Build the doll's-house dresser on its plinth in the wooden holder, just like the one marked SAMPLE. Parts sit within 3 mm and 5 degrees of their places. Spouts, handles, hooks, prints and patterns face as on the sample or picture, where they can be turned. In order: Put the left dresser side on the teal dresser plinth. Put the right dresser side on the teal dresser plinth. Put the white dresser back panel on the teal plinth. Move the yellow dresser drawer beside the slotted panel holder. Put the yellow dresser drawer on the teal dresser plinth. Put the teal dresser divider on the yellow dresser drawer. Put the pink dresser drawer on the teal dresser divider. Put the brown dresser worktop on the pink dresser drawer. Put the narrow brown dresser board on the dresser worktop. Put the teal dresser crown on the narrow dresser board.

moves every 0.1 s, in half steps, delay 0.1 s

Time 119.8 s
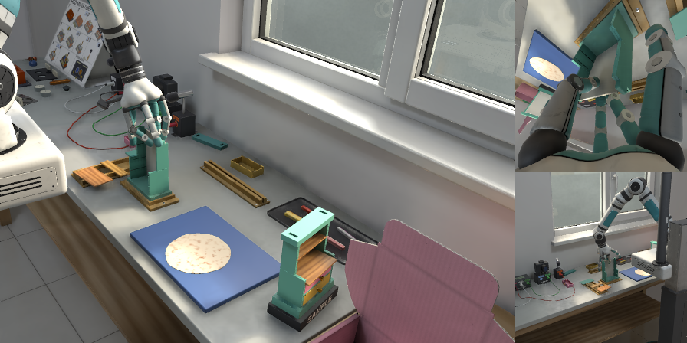C527 R446633543535591477579485559013t500481649i593470644m506508652r491511647l413472645e406496496

R500498498t500489503i504499497m502502501r499503500
Rt500489503i505499497m502502501r499503500l503501501
Rt500489502i506498496m502502501r498502500l503501501
Rt500489502i506498496m501503501r498502500l503501501
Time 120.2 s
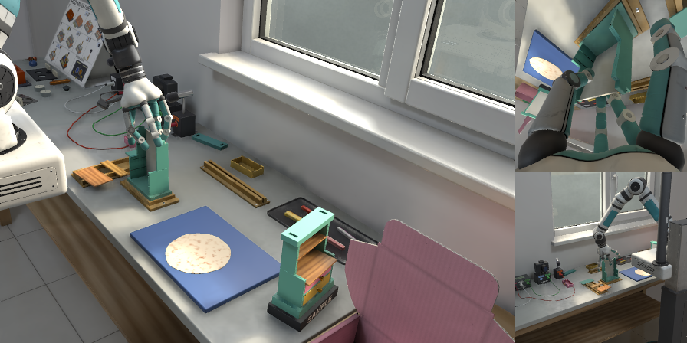C527 R446633543535591477579485559026t500467653i598468640m508511653r490514647l415473646e406496496

Rt500489502m501503501r498502500
Rt500489501i505499497m502502501r498502500l502501500
Rt500489501i504499497m502502501r498502500
R500496498t500468497i508497493m505506501r498502499l506502500
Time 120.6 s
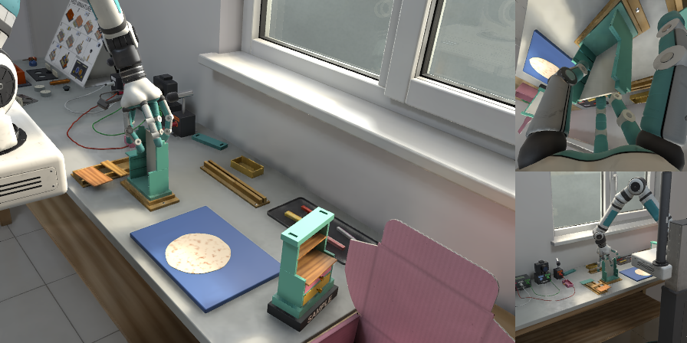C527 R446633543535591477579485559041t500452655i605466636m510514654r488516647l419474646e406496496

R500488498t500468496m505507502
R500476498t500469493m505507502
R508462501500496502500t500470489m505507502
R520450505500494504500t500471486m505507501
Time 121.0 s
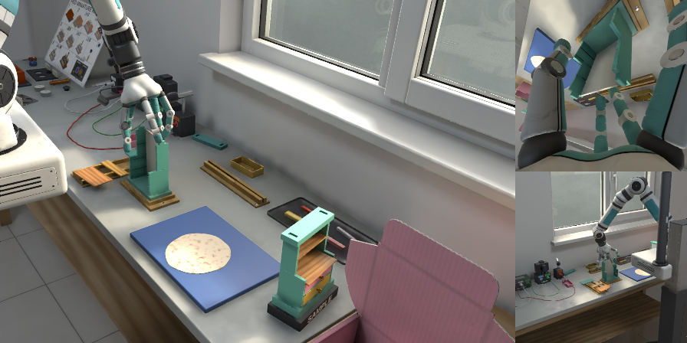C527 R446630543535591477579485560070t500417650i611464630m514519656r487517646l424476646e406495494

R541444519501488508500t500475484m505507501
R560446530501482512500t500481485m505507501
R577456540501476514500t500484486
R589468546501470516500
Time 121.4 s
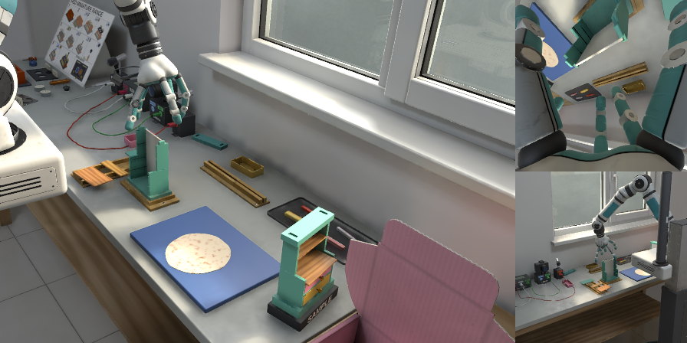C527 R456618549530593481572490568094t500385631i611464630m517522656r487518646l424476646e408492489

R591492545503468518500m505507501
R585518542505466516500m505507501
R576548537505466516500m505507501
R568572533507466515500m505507501
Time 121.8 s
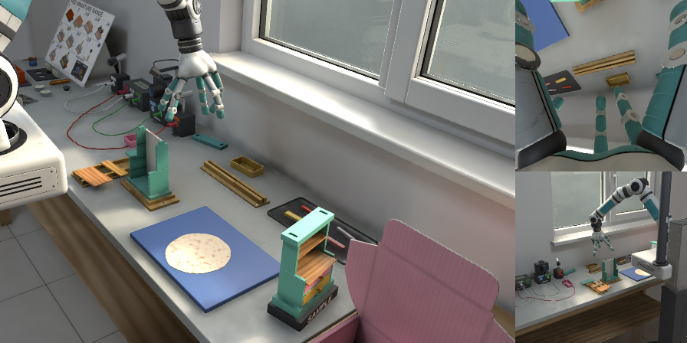C527 R478621560519598490552498586102t500380627i611464630m520527657r487518646l424476646e422501495

R564586531509466515500m505507501
R562592530509466513500m505507500
R560592528509468511500m505507500
R552588526509470511500m505507500
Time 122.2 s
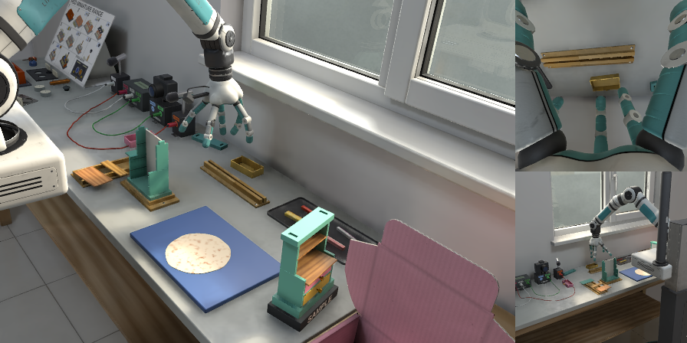C527 R490639567511599499532498595106t500380627i611464630m524532658r487518646l424476646e433513501

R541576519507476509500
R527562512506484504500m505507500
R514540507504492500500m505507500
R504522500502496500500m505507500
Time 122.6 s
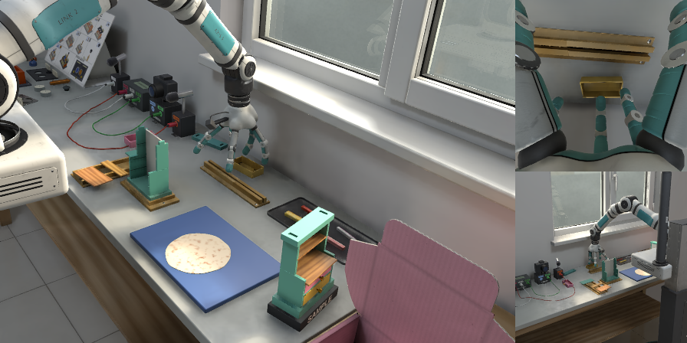C527 R498655571505600504517495598109t500380627i611464630m527536658r487518646l424476646e443529506

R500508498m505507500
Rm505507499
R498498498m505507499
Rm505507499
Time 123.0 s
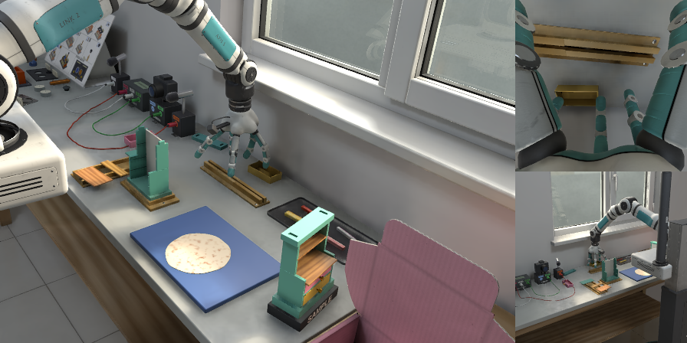C527 R499657572505600505516494599114t500380627i611464630m531543658r487518646l424476646e444531507

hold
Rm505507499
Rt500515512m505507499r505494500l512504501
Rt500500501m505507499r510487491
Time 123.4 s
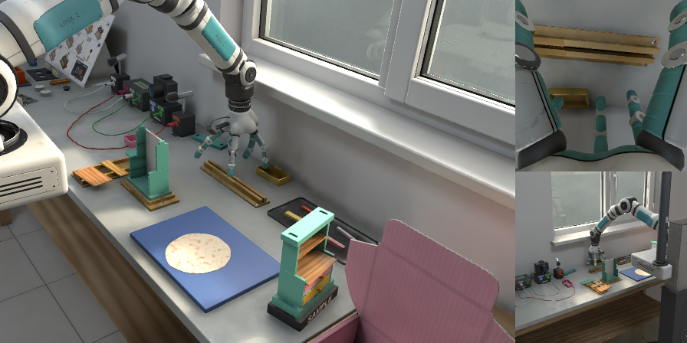C527 R498657572505600505516494599118t500380627i611464630m535548657r487517646l424476646e444531507

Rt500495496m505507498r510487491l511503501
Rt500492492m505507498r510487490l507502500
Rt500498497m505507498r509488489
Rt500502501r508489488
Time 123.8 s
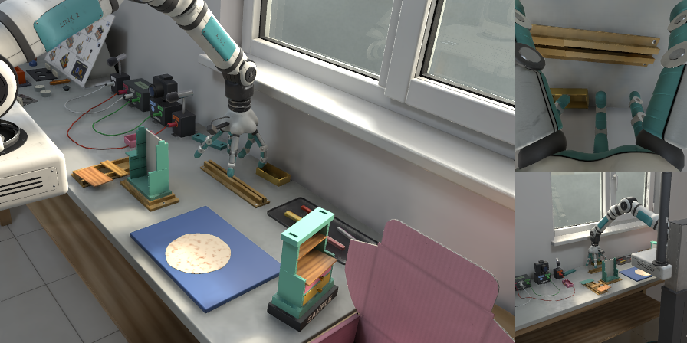C527 R498657572505600505516494599111t500379626i611464630m538553656r498502637l438480647e444531507

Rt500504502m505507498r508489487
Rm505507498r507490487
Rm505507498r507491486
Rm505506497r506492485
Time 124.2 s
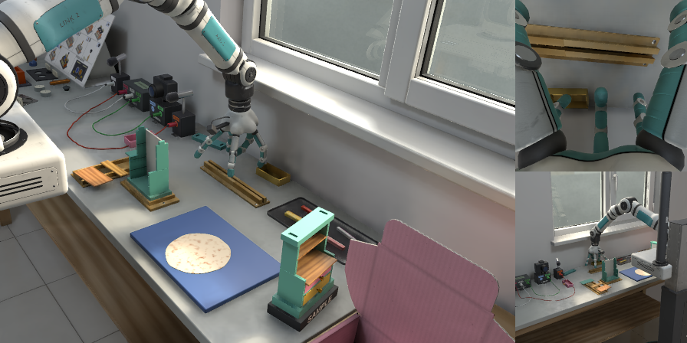C527 R498657572505600505516494599120t500383628i611464630m543559654r508489621l439480647e444531507

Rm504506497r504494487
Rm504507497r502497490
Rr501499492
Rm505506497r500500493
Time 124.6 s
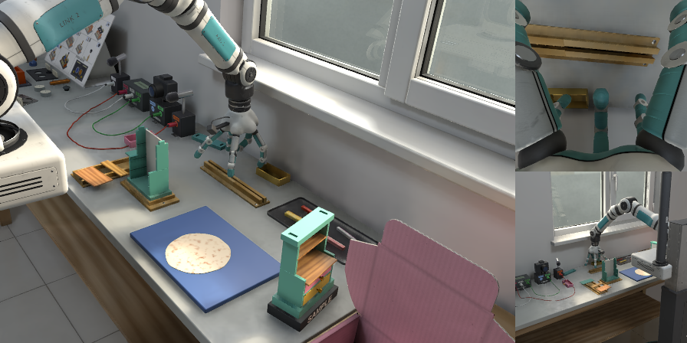C527 R498657572505600505516494599128t500383628i611464630m545562653r513482606l439480647e444531507

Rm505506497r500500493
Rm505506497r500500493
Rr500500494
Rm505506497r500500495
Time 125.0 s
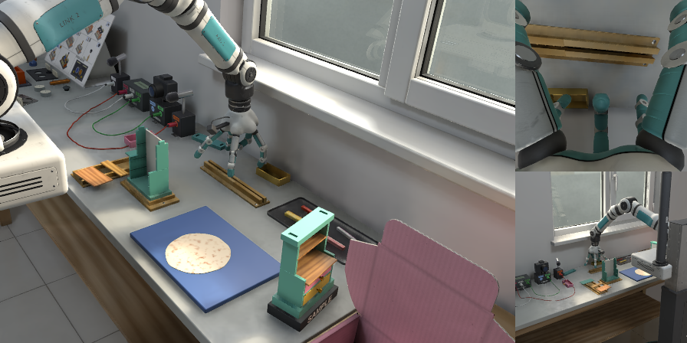C527 R498657572505600505516494599129t500383628i611464630m547564653r513483596l439480647e444531507

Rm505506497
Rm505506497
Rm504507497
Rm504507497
